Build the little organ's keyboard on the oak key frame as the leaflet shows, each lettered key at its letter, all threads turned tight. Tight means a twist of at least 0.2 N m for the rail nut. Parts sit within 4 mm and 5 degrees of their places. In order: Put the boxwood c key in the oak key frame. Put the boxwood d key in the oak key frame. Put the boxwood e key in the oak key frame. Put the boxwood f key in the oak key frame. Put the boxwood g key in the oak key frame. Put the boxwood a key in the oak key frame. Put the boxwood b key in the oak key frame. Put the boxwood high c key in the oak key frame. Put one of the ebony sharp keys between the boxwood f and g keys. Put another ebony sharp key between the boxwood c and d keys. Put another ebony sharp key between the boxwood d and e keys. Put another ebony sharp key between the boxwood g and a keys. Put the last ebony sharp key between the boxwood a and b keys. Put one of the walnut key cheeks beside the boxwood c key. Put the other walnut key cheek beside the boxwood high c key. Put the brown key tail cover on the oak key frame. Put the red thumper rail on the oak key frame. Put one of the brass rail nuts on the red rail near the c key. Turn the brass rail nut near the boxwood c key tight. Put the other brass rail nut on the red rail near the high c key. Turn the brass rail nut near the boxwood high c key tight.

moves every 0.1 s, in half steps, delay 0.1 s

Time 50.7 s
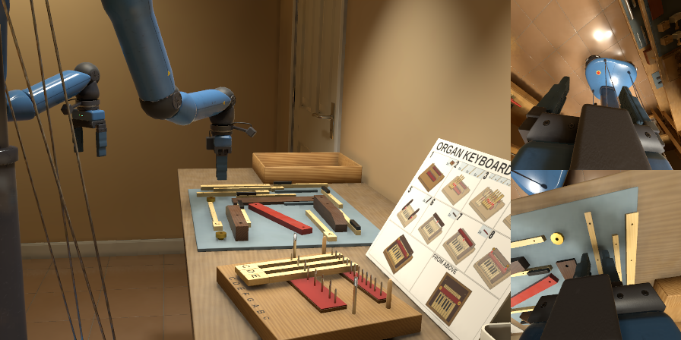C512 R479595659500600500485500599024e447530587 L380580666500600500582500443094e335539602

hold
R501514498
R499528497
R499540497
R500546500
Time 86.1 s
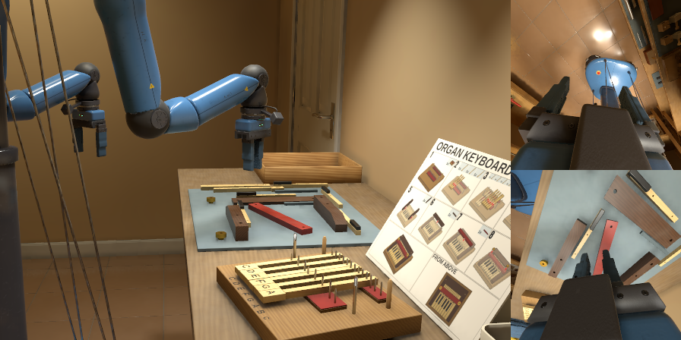C512 R502577616500600499555501584026e444538562 L380580666500600500582500443094e335539602

R476494629502442501500
R476496629503446499500
R476496629503450499500
R478494628502452501500
R479494619502458501500
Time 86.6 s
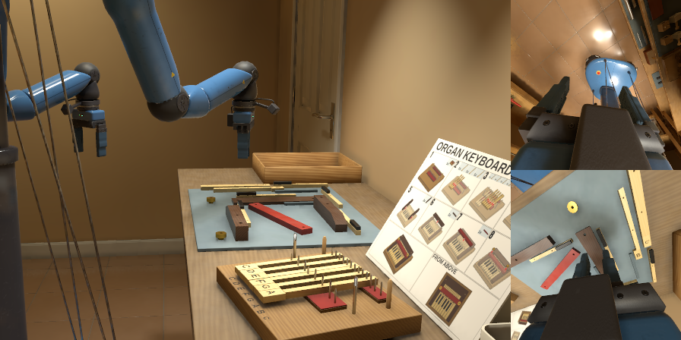C512 R495576651500600499506501600026e452531582 L380580666500600500582500443094e335539602

R481494606502466501500
R484496579503476499500
R490496549503484499500
R496498524
hold
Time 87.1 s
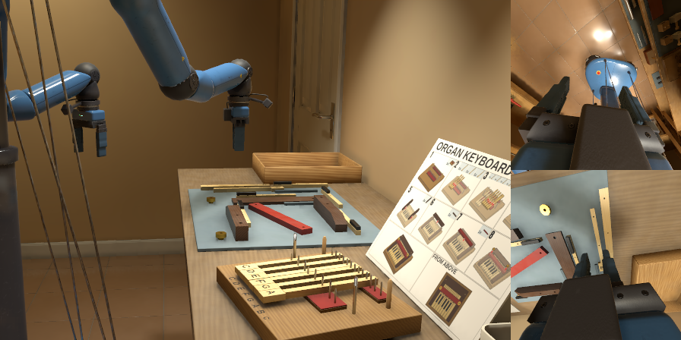C512 R491575673500600500482500598026e456520601 L380580666500600500582500443094e335539602

hold
hold
hold
R500510500e500510500 L500510500e500510500
R500524500e500524500 L500524500e500524500
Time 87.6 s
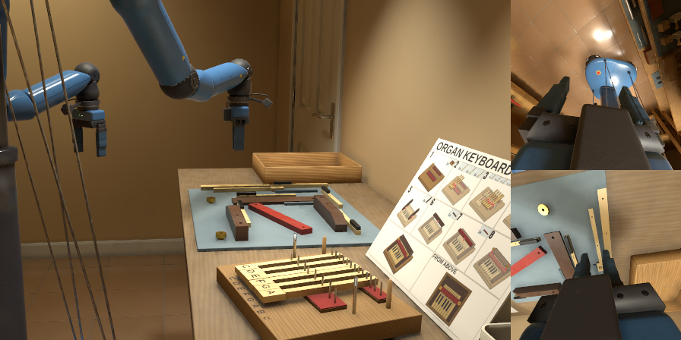C512 R491576673500600500482500598026e456519601 L380580666500600500582500443094e335539602

R500534500e500534500 L500532500e500536500
R500530500e500534500 L500530500e500534500
R500518500e500522500 L500520500e500522500
hold
hold
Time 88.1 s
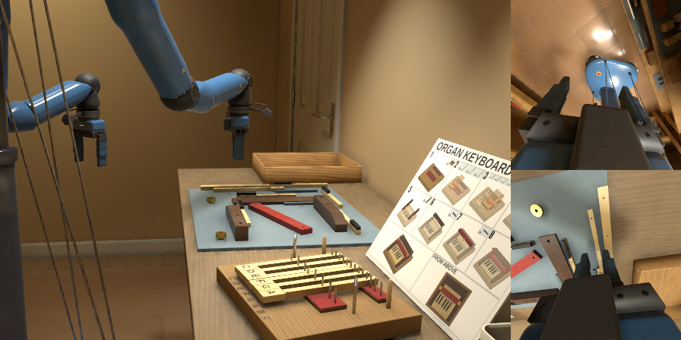C512 R491583673500600500482500598026e456527601 L380588666500600500582500443094e336546602

hold
hold
hold
R500520500500500500495
R500540500
R498550499
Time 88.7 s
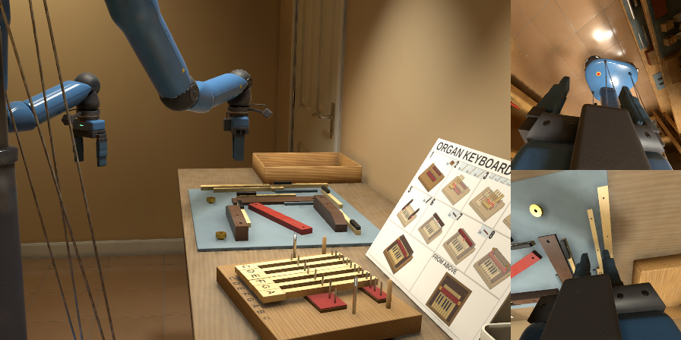C512 R491584673500600500482500598026e456527601 L380587666500600500582500443094e336546602

R498548499
R500534500
R500518500
R500508500
hold
